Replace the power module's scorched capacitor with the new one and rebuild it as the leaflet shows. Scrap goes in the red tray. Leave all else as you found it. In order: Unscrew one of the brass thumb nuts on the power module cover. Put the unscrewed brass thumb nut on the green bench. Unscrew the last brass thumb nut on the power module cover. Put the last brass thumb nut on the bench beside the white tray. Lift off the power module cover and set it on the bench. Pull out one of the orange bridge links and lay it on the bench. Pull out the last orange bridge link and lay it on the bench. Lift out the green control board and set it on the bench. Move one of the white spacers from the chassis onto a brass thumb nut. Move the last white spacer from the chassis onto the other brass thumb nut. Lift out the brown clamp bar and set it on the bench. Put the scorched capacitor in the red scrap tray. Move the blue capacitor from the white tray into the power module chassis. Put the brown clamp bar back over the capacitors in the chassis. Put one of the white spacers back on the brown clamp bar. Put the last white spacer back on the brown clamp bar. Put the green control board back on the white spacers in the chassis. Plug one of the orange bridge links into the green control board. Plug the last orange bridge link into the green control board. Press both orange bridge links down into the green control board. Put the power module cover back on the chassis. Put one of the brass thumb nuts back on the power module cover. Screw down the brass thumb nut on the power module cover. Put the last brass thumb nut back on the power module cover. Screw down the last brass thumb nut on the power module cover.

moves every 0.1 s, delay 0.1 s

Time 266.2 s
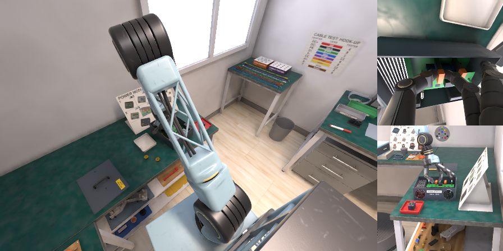C547 R461697425499593536424476560009t500484675i530600675m500516680r470625657e473533343

Rt500511497
Rt500509497
Rt500497498m500504500
Rt500496497
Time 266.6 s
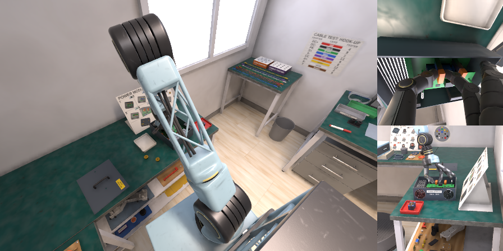C547 R461697425499593536424477560009t500484676i530600675m500517680r470625657e473533342

Rm500504499
Rt500495498m500504499
Rt500492501m500505500
Rt500494502m500504499
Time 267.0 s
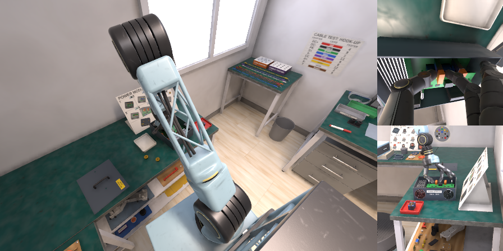C547 R461697425499593536423477560018t500480673i530600675m500521680r470625657e473533343

Rt500496503m500504499
Rt500499503
Rt500501503
Rt500502502
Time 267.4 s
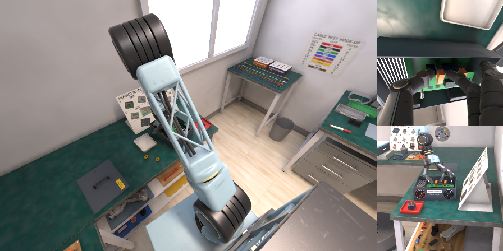C547 R460697425499593536423477560027t500475676i530600675m500526679r470625657e473533343

hold
Rt500502500
Rt500501498
R500499500t500498498
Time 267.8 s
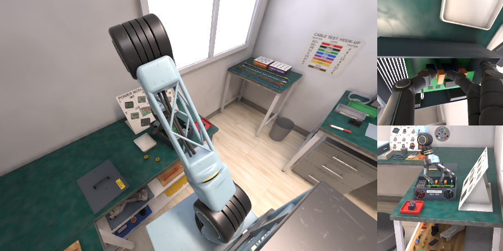C547 R461697425499593536424477560025t500477677i530600675m500526679r470625657e473533343

R500498500t500496498
R500497500t500497499
R499496500
R499495500
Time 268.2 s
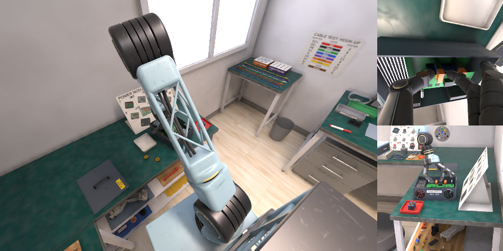C547 R460696425499593536424477560028t500475675i530600675m500526679r470625657e473532342

R499495500499500500500t500500501
R500494500498501500500t500501501
R499492500497501500500
R498490500495501500500
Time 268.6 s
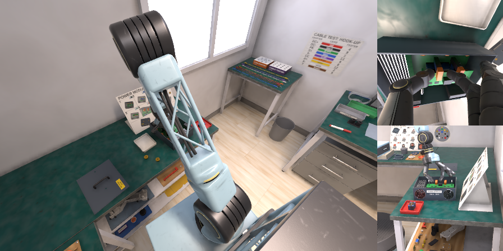C547 R460693425500594533424478561028t500475676i530600675m500526679r470625657e475531341

R498487499492502500500
R499485498490502501500
R497482497488502501500
R496482497488502501500
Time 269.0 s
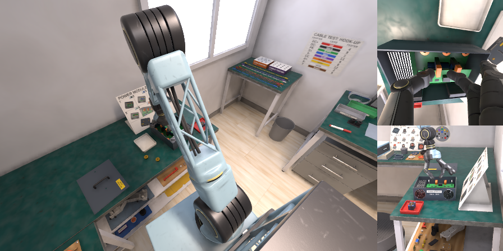C547 R459687423500598520426486566027t500476676i530600675m500526679r470625657e482528343

R495485497490502501500
R497490498493502500500m500500499
R498495499496501500500
hold
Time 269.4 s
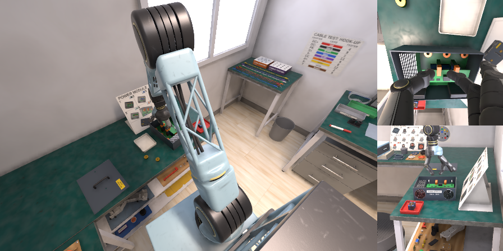C547 R458682422500600510427493568027t500476676i530600675m500526678r470625657e486527344

hold
Rt500498500i500506497m500499500
R499502503499500500500t500494500i500518488m500502500
R499504506t500493500m500503500
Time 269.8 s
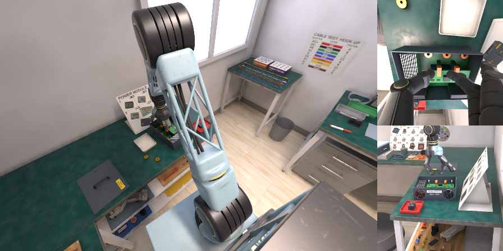C547 R457683423500600509427494568029t500474676i530606671m500526678r470625657e486528345

R498504508498500499500
R497503507498500499500i500506495
R496503507i500505495
R497504507498500500500i500505496
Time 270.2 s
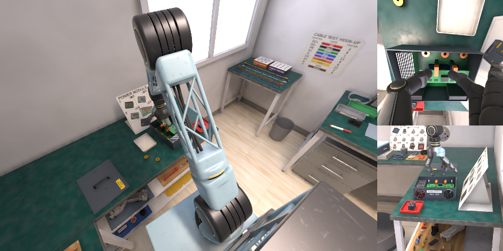C547 R456684426501600507427496569037t500469676i530617663m500529678r470625657e484530348

R497505507498500499500
R496505508498500499500i500503497
R496504506i500505496
R498504506499500500500i500505496
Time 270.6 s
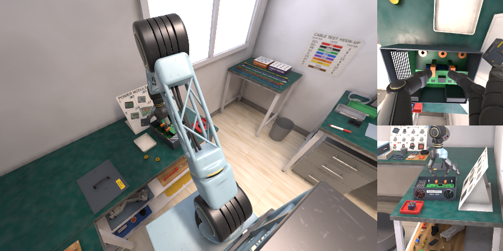C547 R455686429502600504427499569037t500469676i530618662m500529678r470625657e483534351

R498504506498500500500i500503497
R497504506i500504496
R498505503
R499506500
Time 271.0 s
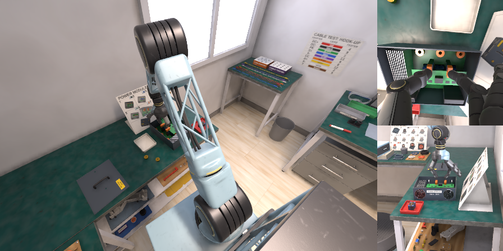C547 R454688431502600502427501569037t500469676i530623658m500529678r470625657e482536354

R499506500500500500500
R500505500
R500504500
R500503500
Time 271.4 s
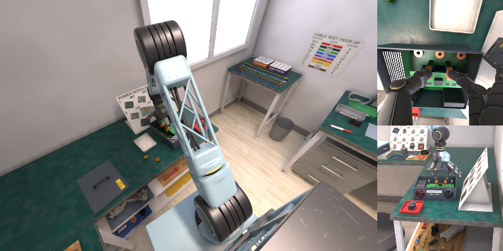C547 R454691431502600502427501569037t500469676i530624657m500529678r470625657e481537355

R500503500
hold
R501503499
hold
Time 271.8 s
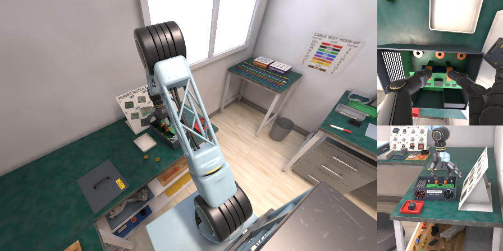C547 R453691431502600502427501569036t500469676i530625657m500528678r470625657e481538356

Rm500501501
hold
hold
R500492500m500502501
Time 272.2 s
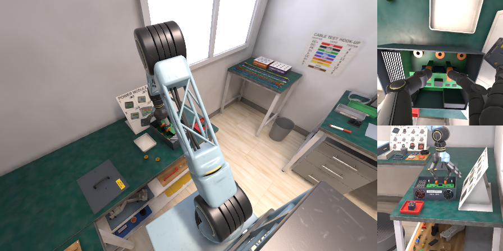C547 R454691431502600502427500569037t500469676i530625657m500529678r470625657e481538356

R499481498m500502501
R491477488m500501500
R481482477
R471491466500500500500m500499499
